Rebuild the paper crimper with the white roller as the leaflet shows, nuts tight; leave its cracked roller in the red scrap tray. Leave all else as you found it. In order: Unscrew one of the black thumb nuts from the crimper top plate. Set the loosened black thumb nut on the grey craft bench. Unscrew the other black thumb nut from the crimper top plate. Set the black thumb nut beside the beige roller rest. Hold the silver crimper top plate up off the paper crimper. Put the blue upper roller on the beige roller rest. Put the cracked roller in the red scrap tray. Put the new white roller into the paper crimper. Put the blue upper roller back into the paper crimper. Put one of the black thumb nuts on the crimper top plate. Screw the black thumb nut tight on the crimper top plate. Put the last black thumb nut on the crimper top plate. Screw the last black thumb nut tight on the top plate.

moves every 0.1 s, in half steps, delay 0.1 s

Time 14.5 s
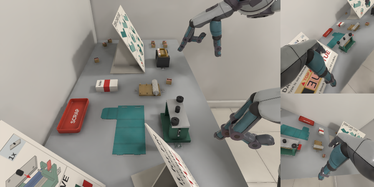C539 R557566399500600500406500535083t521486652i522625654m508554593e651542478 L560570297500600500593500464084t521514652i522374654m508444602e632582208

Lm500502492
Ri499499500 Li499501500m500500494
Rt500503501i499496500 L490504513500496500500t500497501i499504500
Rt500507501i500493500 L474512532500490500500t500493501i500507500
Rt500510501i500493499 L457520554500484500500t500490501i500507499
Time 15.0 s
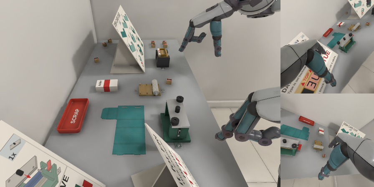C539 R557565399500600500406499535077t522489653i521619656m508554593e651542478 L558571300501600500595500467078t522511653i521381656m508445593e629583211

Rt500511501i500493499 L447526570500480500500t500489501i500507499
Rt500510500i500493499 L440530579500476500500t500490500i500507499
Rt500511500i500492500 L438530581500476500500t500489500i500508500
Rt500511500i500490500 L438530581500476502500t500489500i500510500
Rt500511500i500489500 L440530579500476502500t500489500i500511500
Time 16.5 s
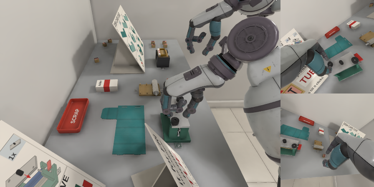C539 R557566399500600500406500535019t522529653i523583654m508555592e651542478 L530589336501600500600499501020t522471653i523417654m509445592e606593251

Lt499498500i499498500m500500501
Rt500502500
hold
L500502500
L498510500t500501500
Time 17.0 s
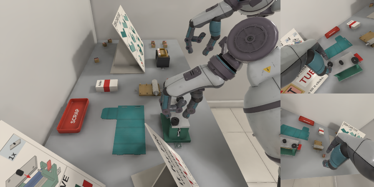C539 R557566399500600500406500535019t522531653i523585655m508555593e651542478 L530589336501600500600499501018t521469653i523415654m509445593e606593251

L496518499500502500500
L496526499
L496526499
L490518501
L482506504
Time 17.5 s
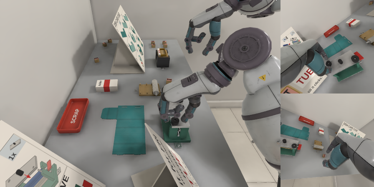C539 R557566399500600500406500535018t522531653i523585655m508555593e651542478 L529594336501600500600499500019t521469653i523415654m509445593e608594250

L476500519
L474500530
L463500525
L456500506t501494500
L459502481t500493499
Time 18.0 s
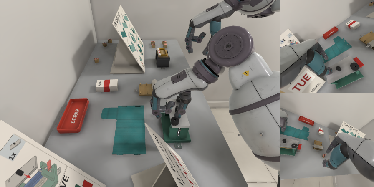C539 R557566399500600500406499535018t522531653i523585655m508555593e651542478 L522594341501600500600499500023t523474654i523415654m509445593e604593256

L471500464t499493499
L494500452t496495499
L516500455t494499500
L537500473t496501500e521502463
L546500494t496505501
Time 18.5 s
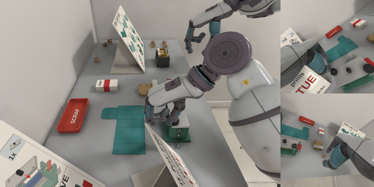C539 R557566398500600500406500535018t522531653i523585655m508555593e651542478 L521594332501600500600499500012t521462652i523415654m509445593e607592249

L541500519t499507501
L527502537t501508502
L506502546500500498500t504508502
L484502545t507505501
L463502529t508500500
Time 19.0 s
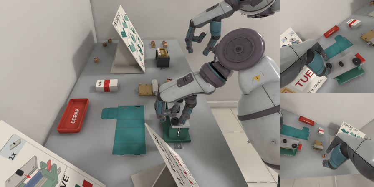C539 R557565399500600500406499535018t522531653i523585655m508555593e651542478 L526593339501600500600499500025t518476654i523415654m509445593e606593253

L455502508t506496500
L459500483t504493499
L471498466t500491499
L494500454t497492499
L514500454t491493499
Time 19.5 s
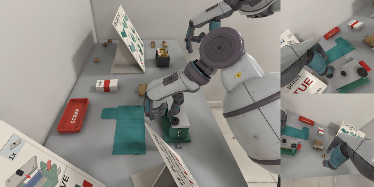C539 R557566399500600500406500535018t522531653i523585655m508555593e651542478 L518594336501600500600499501016t531466653i523415654m509445593e604592253

L534500467t489500500
L545502490t490506501e519506477
L543502517t493511502e510506499
L529500537t498512502
L506500548t501510501
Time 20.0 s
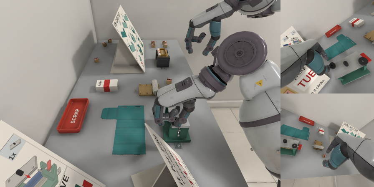C539 R557565398499600500406499535018t522531653i523585655m508555593e651542478 L526593334501600500600499500017t514467652i523415654m509445593e608593249

L486502546t505507501
L465502529t508502501
L454502506t508497500
L457502481t506493500
L469500466t501489499
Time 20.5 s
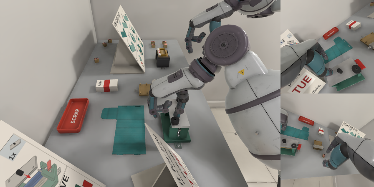C539 R557566399500600500406500535018t522531653i523585655m508555593e651542478 L520593340501600500600499500027t526478654i523415654m509445593e603592256

L494502454t497489499
L514502454t491491499
L534502465t488498500
L545502490t490505501
L545502516t492510501e510506499
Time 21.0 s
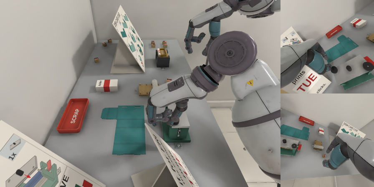C539 R557566398500600500406500535018t522531653i523585655m508555593e651542478 L523593331501600501600499501009t520459651i523415654m509445593e607593248

L531500536t497511502
L506500546t501511502
L484502545t505507502
L463502529t508502501
L455502508t509496500
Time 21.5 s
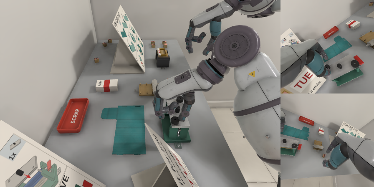C539 R557565399500600500406499535018t522531653i523585655m508555593e651542478 L524593340501600500600499500029t517479654i523415654m509445593e605593255

L457502483t506492499
L465500466t502489498
L475500465t497489498
L482500470t491491499
Lt493497500
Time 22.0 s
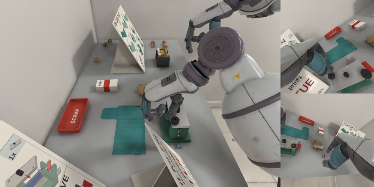C539 R557566399500600500406500535018t522531653i523585655m508555593e651542478 L516593335501600500600499501017t524468653i523415654m509445593e603591253

Lt497501500
hold
Lt500503500
hold
hold
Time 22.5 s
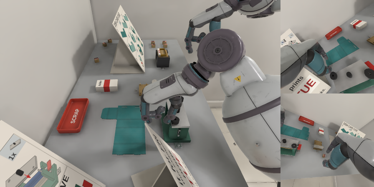C539 R557566399500600500406500535018t522531653i523585655m508555593e651542478 L516593335501600500600499500019t521469653i523415654m509445593e603591252

L517500488
L536500479
L546500484
L548500498e518506483
L541500519t501507502
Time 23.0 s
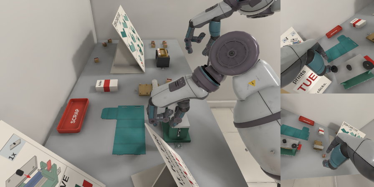C539 R557566398500600500406500535018t522531653i523585655m508555593e651542478 L523593332500600500600500500014t519464652i523415654m509445593e607592248

L527502535t502508502
L506502546t504506502
L488502544t505503501
L470500530t505499501
L459500511t503497500
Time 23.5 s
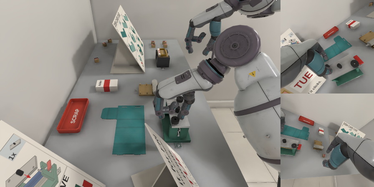C539 R557566399500600500406500535018t522531653i523585655m508555593e651542478 L524593340501600500600499500024t523475654i523415654m509445593e605593255

L460500489t501496500
L467498476t499495499
L474500471t496495499
L480500472t493496499
L494500471t494498499
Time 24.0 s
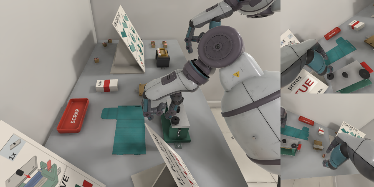C539 R557566399500600500406500535018t522531653i523585655m508555593e651542478 L516593336501600500600499500018t523469654i523415654m509445593e603591254

L508500469500502500500t498500499
L519500475500514500500t499501500
L524498485500528502500e515490448
L527500494500536500500
L533502502500538500500
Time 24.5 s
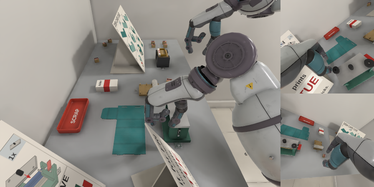C539 R557566399500600500406500535018t522531653i523585655m508555593e651542478 L521593331500600500599499485019t521469653i523415654m509445593e606589243

L534500510502536500500
L534500516502536500500
L531502522502538498500
L527504525500542498500
L517504518502550500500
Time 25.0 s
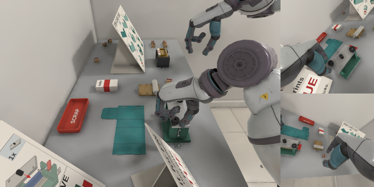C539 R557566399500600500406500535018t522531653i523585655m508555593e651542478 L528593335501600499589499454019t521469653i523415654m509445593e608587236

L507502509502558500500
L500498500502562500500
L498498500502560498500
L498498500502538498500
L498500500502516498500
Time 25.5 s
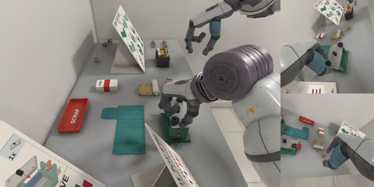C539 R557566399500600500406499535018t522531653i523585655m508555593e651542478 L529593336500600499559499419019t521469653i523415654m509445593e604580229

hold
hold
hold
Lt500496500i500502500
Lt500494500i500503501
hold
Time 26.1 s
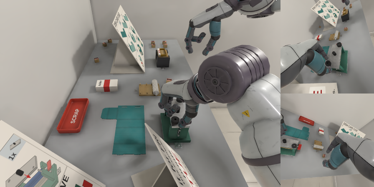C539 R557566399500600500406500535018t522531653i523585655m508555593e651542478 L529593336501600500558499418015t521466653i523417655m509445593e604580229

Lt500495500i500504500
Lt500501500i501507500
Lt500501500i501507500
Li500503500
Lt501491498i501505498m500500498
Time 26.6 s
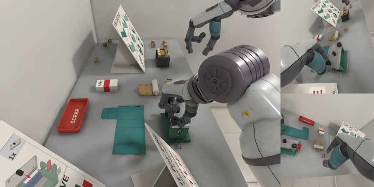C539 R557566399500600500406500535018t522531653i523585655m508555593e651542478 L529593336501600500558499418012t521466654i523422656m509445593e604580229

Lt502484496i502510496m500501496
Lt502480495i503515495
Lt501488497i502510497m500500496
Lt500493498i500506498m500500496
L500500500500478500500m500500496
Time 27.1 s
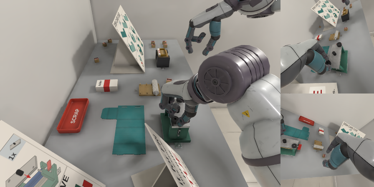C539 R557566399500600500406500535018t522531653i523585655m508555593e651542478 L529593336501600500558499418008t522462653i524422655m509446588e604580229

L500500500500438500500m500500496
L502500500500406500500i501508498m500500496
L502500502498392500500t501491498i502510498m500500496
L500500502498390500500t501489497i502511497m500500496
L500500502496390501500t501488497i502513496m500500497
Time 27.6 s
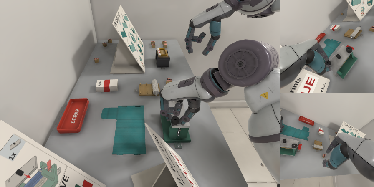C539 R557565399500600500406500535018t522531653i523585655m508555593e651542478 L529593336502600501597498477008t522462653i524422655m509446582e608590242

L502500500496408503500t501486497i502514496m500499497
L502498502496440503500t501484496i502515495
L502500500496468501500m500499499
L500500500496480501500
L500500500496482501500t501487496i502513496
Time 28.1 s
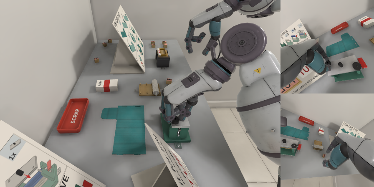C539 R557566399500600500406500535018t522531653i523585655m508555593e651542478 L529593336501600501596499527008t522462653i524423654m509445579e608596258

L500500502498482500500t500492498i501508498
L499496504498482500500t500494499i501506499e518524558
L498498502500482500500e555552608
L500502502500482500500t500492498i501507498e572560636
L504506499498482500500t501490497i501509497e567546626
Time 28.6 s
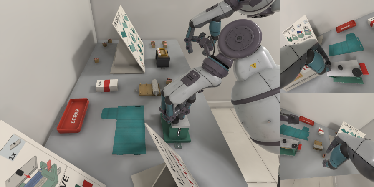C539 R557566399500600500406500535018t522531653i523585655m508555593e651542478 L529593336501600502591498541009t521463653i524422655m509444579e616604277

L502504498496482501500t501488497i501511497e547526599
L502502498496480501500t501487496i502513496e530512575
L500502498498472500500t501486496i502515496e532508593
L500502500498460500500t502485495i503516495e543502625
L502500502498450500500t501486496i502513496e543492642
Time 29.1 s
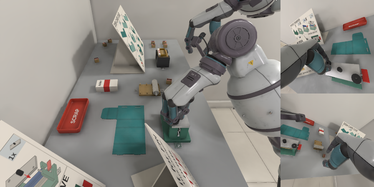C539 R557566399500600500406500535018t522531653i523585655m508555593e651543478 L529593336501600502580498560008t522462653i524423655m509444579e626608302

L502500502496448501500t501484496i502514496e536482632
L502492500496458501500i502515495e522478606
L500474500496478501500e506476578
L509458495496500501500e501486538
L526458484498518500500e508502503
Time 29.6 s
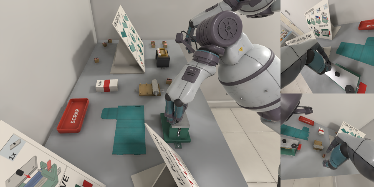C539 R557566399500600500406500535018t522531653i523585655m508555593e651542478 L530588336501600501561499579008t522462653i524423655m509444579e631603326

L543474472498530500500t501487496i502513496e522522465
L552494463498536500500t501485496i502514496e531536429
L554510463500540500500i502515495e536540404
L556516462500542500500e536538388
L556520462502542500500e540534392
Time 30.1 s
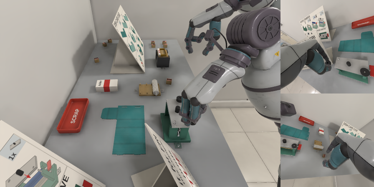C539 R557565399500600500406500535018t522531653i523585655m508555593e651542478 L542587328500600500582500557008t522462653i524423654m509444579e639611308

L558522464502542498500e552530408
L552540469502536498500e571526426
L541568474502530500500e588524434
L528596482502520500500e592520433
L511604490e565510409
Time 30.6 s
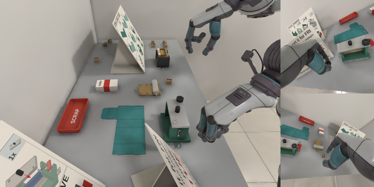C539 R557566399500600500406500535018t522531653i523585655m508555593e651543478 L554600321501600500595499532008t522462653i524423654m509444579e657618288

L502594498t501487496i502512496e530500393
L498576498t501485496i502514496e507494400
L500548500t501484495e499494436
L500520500i503515496e498496470
Le499498492
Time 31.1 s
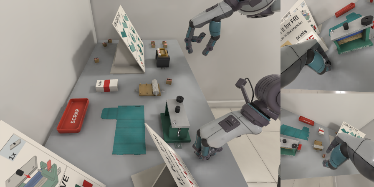C539 R557566399500600500406500535018t522531653i523585655m508555593e651543478 L554616320501600500595499531008t522461653i524422655m509444579e660617269

Lt500487497i502514496
Lt501486496i502517495
Lt501489497i502513496
Lt501496499i501504499
Lt500499500i500499500
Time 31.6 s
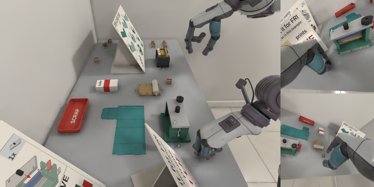C539 R557566399500600500406500535018t522531653i523585655m508555593e651543478 L554616320500600501595499531008t522462653i524422655m509444579e660617269

Lt500500499
Li500499500
Lt500501500i500499500
Lt500503500i500497500
Lt500506501i499494500m500501504
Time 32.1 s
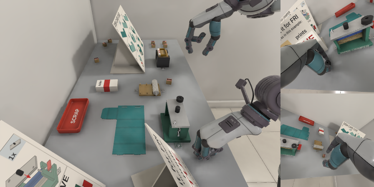C539 R557566399500600500406500535018t522531653i523585655m508555593e651543478 L554616320501600501595499531012t521464653i524419655m509444579e660617269

Li499494500m500502508
Li499497500m500502509
Lm499500508
Lm499499506
L500496500m500500503
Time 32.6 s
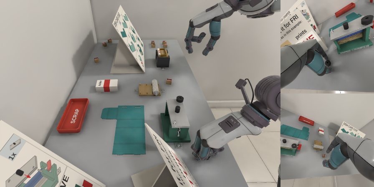C539 R557566399500600500406500535018t522531653i523585655m508555593e651543478 L554616320501600501595499531018t521469653i523414655m508446590e660617269

L500474500m500500503e466492474
R497502496500498500500 L500448500e442486471
R487512476500492500500 L498420498e430486489
R473524449500484500500 L500406500500500498500e430488517
R462536426500478500500 L499400496500502498500m500499500e429488530
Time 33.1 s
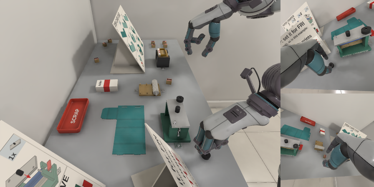C539 R555568394500600500404500530018t522531653i523585655m508555593e648544476 L554602320500600500595500531018t521469653i523414655m508446593e648615267

R456542415500474500500 L498402488500506498500e450494561
R453546407500472500500 L499420462500516498500e469496536
R451544408500470500500 L498440438500526500500
R451546408498472502500 L497462418498532500500
R454548409498474502500e459520447 L497472416500532500500
